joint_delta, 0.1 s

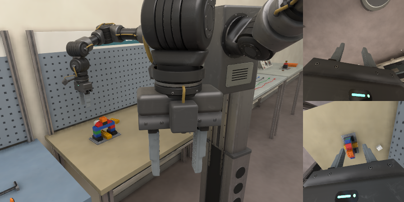R joints 98 59 -113 104 -73 0 -66, 470 -438 219, 0 0 -100, 33 -94 0, 54. L joints 136 55 -136 117 -74 19 -147, 441 420 380, 0 0 -100, -93 36 0, 54. Torso joints 931. Base. Camera 586 645 575, -40 -86 -32, -90 43 -3

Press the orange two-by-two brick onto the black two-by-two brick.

R493490497476508501487500 L499500500501501499501500 T501 B500500500
